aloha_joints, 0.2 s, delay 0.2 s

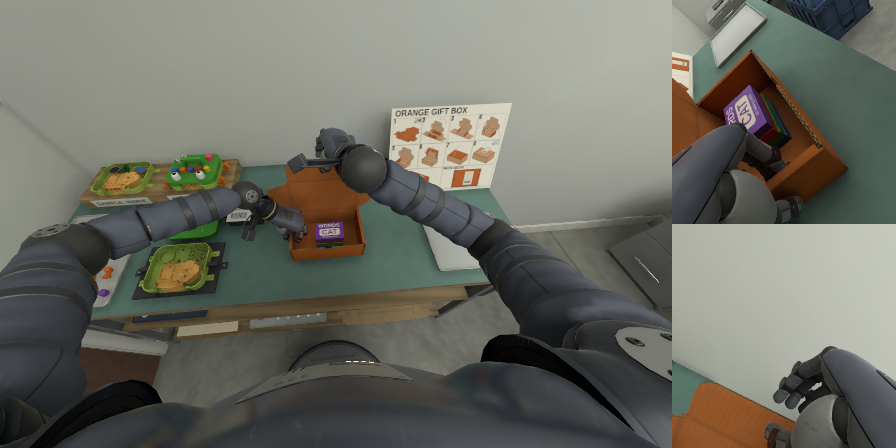R joints 49 24 -55 121 7 -83 67, 562 -18 298, 42 25 -87, 90 -1 43, 21, tips 16 29 123, 21 65 125, 4 67 125, -13 68 122, -28 70 109. L joints 65 35 -92 83 99 -49 -58, 500 89 41, 2 6 -100, 8 99 7, 5, tips 16 -33 124, 24 -53 126, 5 -52 124, -10 -44 56, -22 -41 50. Torso joints 770. Base. Head -6 56. Camera 122 -7 669, 56 -6 -83, -10 -99 0
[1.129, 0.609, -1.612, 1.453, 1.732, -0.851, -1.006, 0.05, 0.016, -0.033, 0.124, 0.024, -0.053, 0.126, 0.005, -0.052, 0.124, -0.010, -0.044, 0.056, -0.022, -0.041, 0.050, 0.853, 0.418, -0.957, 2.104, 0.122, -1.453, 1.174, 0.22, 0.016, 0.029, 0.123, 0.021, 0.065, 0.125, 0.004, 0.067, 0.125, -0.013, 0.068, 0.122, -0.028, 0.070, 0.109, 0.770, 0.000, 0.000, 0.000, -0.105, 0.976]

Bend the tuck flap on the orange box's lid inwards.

[1.130, 0.609, -1.612, 1.454, 1.732, -0.853, -1.007, 0.00, 0.016, -0.047, 0.119, 0.022, -0.046, 0.123, 0.005, -0.046, 0.121, -0.010, -0.044, 0.056, -0.022, -0.041, 0.050, 0.785, 0.430, -0.983, 2.035, 0.044, -1.331, 1.192, 0.27, 0.015, 0.026, 0.125, 0.022, 0.068, 0.125, 0.004, 0.068, 0.126, -0.013, 0.068, 0.122, -0.028, 0.070, 0.109, 0.770, 0.000, 0.000, 0.000, -0.105, 0.976]
